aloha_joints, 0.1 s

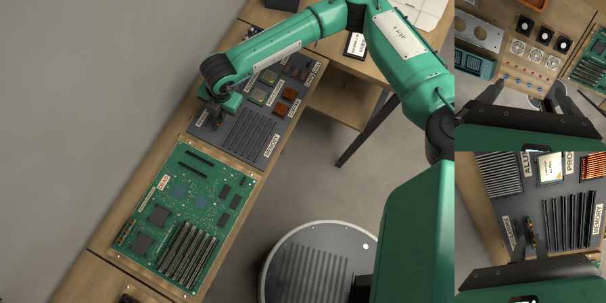R joints 64 60 -77 105 -105 84 -33, 547 -345 33, 0 0 -100, -97 22 0, 20. L joints 92 65 -83 115 94 -98 51, 511 333 224, 0 0 -100, 0 -100 0, 110. Torso joints 636. Base. Camera 399 97 981, 10 -33 -94, -96 -27 0
[1.602, 1.129, -1.442, 2.006, 1.648, -1.706, 0.883, 1.00, 1.120, 1.051, -1.338, 1.837, -1.829, 1.470, -0.572, 0.18, 0.636, 0.000, 0.000, 0.000]

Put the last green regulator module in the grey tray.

[1.601, 1.129, -1.442, 2.004, 1.648, -1.706, 0.882, 1.00, 1.164, 1.005, -1.320, 1.840, -1.805, 1.534, -0.532, 0.18, 0.636, 0.000, 0.000, 0.000]
